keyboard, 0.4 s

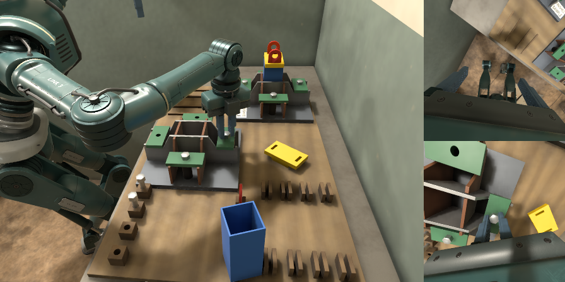R 14 448 633, -2 100 1, 92 1 40, 18. L -248 222 1025, 0 100 0, 27 0 -96, 110. Base. Camera 549, -3 60 80, 100 5 0

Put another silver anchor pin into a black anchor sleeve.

R> z13
